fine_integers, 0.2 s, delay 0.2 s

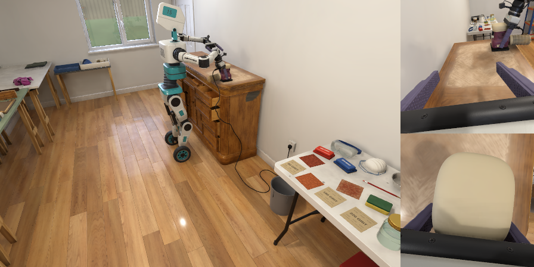R 451 -317 977, 37 1 -93, 1 -100 0, 98. L 595 151 1123, 16 -94 -31, -99 -17 -1, 128. Base. Camera -571 -2288 1669, 30 80 -52, 93 -37 -4
45087,-31651,97709,-30823,-130,-5871,9762,59466,15097,112347,15791,-13394,11555,12800,0,0,0

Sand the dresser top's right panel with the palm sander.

44731,-28266,95724,-30917,-276,-5366,8778,59650,15030,112222,15801,-13386,11531,12800,-1,2,0
